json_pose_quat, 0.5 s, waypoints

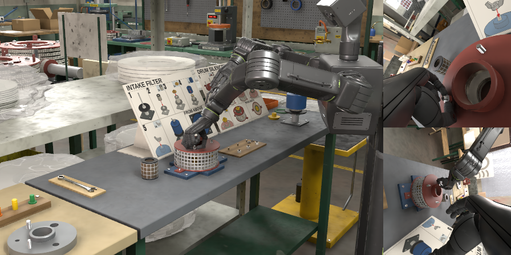R 491 -125 232, 53 -9 -84, 16 99 0, 72, tips 13 -3 104, 18 82 105, 4 81 105, -11 82 102, -23 82 89. L 553 143 80, -7 17 -98, -94 -33 1, 2, tips 13 -29 89, 15 -51 89, 6 -36 58, -9 -34 52, -18 -33 47. Base. Camera 388 1690 614, 11 -95 -28, -99 -12 1
{"right": {"position": [0.491, -0.125, 0.232], "rotation": [0.281, 0.075, 0.956, -0.023], "gripper": 0.072, "thumb": [0.013, -0.003, 0.104], "index": [0.018, 0.082, 0.105], "middle": [0.004, 0.081, 0.105], "ring": [-0.011, 0.082, 0.102], "little": [-0.023, 0.082, 0.089]}, "left": {"position": [0.553, 0.143, 0.080], "rotation": [0.048, -0.812, 0.577, 0.077], "gripper": 0.002, "thumb": [0.013, -0.029, 0.089], "index": [0.015, -0.051, 0.089], "middle": [0.006, -0.036, 0.058], "ring": [-0.009, -0.034, 0.052], "little": [-0.018, -0.033, 0.047]}, "base": [0.000, 0.000, 0.000]}

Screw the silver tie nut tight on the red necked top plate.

{"right": {"rotation": [0.281, 0.075, 0.957, -0.022], "thumb": [0.013, -0.004, 0.104], "index": [0.018, 0.082, 0.104], "middle": [0.004, 0.082, 0.105], "ring": [-0.010, 0.081, 0.102]}, "left": {"position": [0.555, 0.142, 0.082], "rotation": [0.056, -0.788, 0.608, 0.075], "gripper": 0.000, "thumb": [0.018, -0.053, 0.074], "index": [0.019, -0.031, 0.077], "middle": [0.006, -0.038, 0.053], "ring": [-0.009, -0.035, 0.049], "little": [-0.018, -0.034, 0.043]}}
